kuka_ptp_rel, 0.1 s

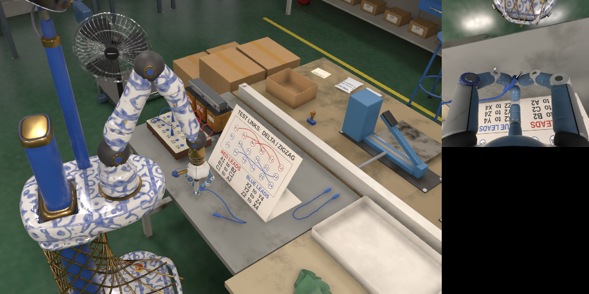R joints -10 22 -18 141 20 18 -91, 352 -33 99, 1 -1 -100, 41 91 0, 13, tips 0 -15 132, 12 8 132, -12 7 132. Torso joints 585. Base. Camera 55 -1206 1359, 24 72 -65, 95 -30 1

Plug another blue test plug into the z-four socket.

PTP_REL {A1 -3.38, A2 -1.03, A3 1.64, A4 0.09, A5 -2.90, A6 0.80, A7 -1.45}
GRIP(0.0)
